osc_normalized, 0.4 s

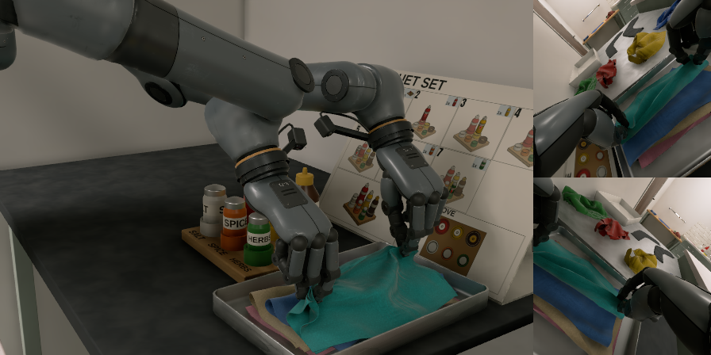R 588 26 58, -2 2 -100, 83 -55 -3, 0, tips 15 50 122, 25 64 124, 6 45 63, -14 43 57. L 689 191 66, -2 4 -100, -77 64 4, 0, tips 16 -46 121, 25 -58 123, 6 -45 63, -14 -43 56. Base. Camera 753 -621 390, -30 91 -28, 95 31 1

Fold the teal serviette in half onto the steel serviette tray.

[-0.063, 0.056, -0.058, 0.070, 0.073, 0.000, 1.00, 0.000, 0.000, 0.000, 0.000, 0.000, 0.000, 0.000, 0.000, 0.000, 0.000, 0.000, 0.000, -0.078, 0.062, -0.083, 0.065, 0.071, 0.000, 0.99, 0.000, 0.000, 0.000, 0.000, 0.000, 0.000, 0.000, 0.000, 0.000, 0.000, 0.000, 0.000, 0.000, 0.000, 0.000]
